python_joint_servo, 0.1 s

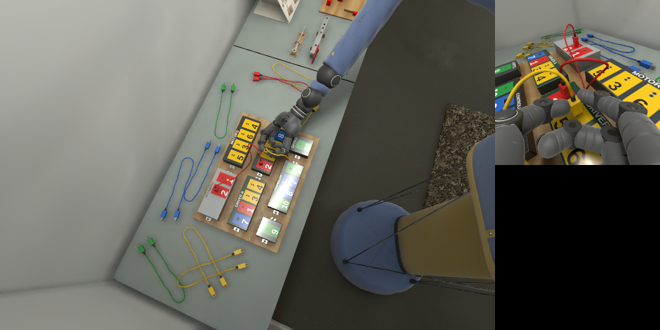R joints 52 68 -102 106 11 -1 164, 702 -294 919, 62 61 -49, 61 -77 -20, 0, tips 0 -21 165, 15 8 175, -15 -26 118. Torso joints 939. Base. Camera 703 134 2005, 6 -32 -95, -100 -4 -5
arm.servo_j([0.901, 1.178, -1.781, 1.850, 0.199, -0.012, 2.856])
arm.gripper.move(0.000)
arm.move_thumb(0.000, -0.021, 0.165)
arm.move_index(0.015, 0.008, 0.175)
arm.move_middle(-0.015, -0.026, 0.118)
torso.move(0.939)
base.move(0.000, 0.000, 0.000)

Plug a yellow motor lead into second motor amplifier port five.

arm.move_thumb(0.000, -0.019, 0.164)
arm.move_index(0.015, 0.003, 0.172)
arm.move_middle(-0.015, -0.025, 0.118)
